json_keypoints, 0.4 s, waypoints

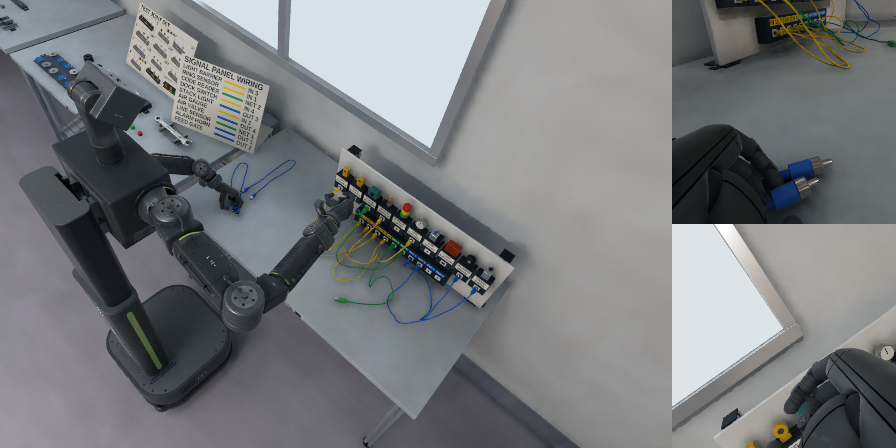R 507 -402 390, 56 79 -26, 82 -57 0, 14, tips 14 21 90, 14 58 92, 5 36 63, -9 34 55, -18 33 50. L 411 10 0, -33 -49 -81, -79 61 -5, 13, tips 14 -22 90, 14 -57 92, 5 -37 62, -9 -34 55, -18 -33 50. Base. Camera -231 -891 1390, 51 33 -79, 67 -74 13
{"right": {"points": [440.0, -496.8, 420.7, 492.9, -392.2, 389.7, 520.6, -411.6, 389.9], "thumb": [14.5, 20.8, 90.4], "index": [14.1, 57.9, 91.6], "middle": [4.9, 36.3, 62.7], "ring": [-8.7, 34.1, 55.3], "little": [-18.0, 32.5, 50.2]}, "left": {"points": [449.8, 68.7, 97.0, 397.7, 19.9, -0.9, 423.8, -0.2, 0.8], "thumb": [14.4, -21.5, 90.2], "index": [14.2, -57.2, 91.8], "middle": [5.4, -37.0, 61.8], "ring": [-8.7, -33.6, 55.2], "little": [-17.9, -33.0, 49.9]}, "base": [0.0, 0.0, 0.000]}

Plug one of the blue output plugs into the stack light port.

{"right": {"points": [440.3, -496.3, 421.6, 492.7, -391.5, 390.5, 521.2, -411.5, 390.7], "thumb": [14.7, 20.0, 90.6], "index": [14.4, 58.1, 91.6], "middle": [4.8, 36.7, 62.8], "ring": [-8.7, 34.0, 54.5], "little": [-17.5, 32.5, 49.7]}, "left": {"points": [449.5, 66.2, 93.6, 400.1, 15.7, -4.3, 421.1, -0.5, -2.9], "thumb": [14.4, -25.7, 90.2], "index": [14.5, -54.6, 91.8], "middle": [5.4, -37.0, 62.0], "ring": [-8.8, -33.6, 55.0], "little": [-17.3, -33.4, 49.4]}, "base": [0.0, 0.7, 0.000]}
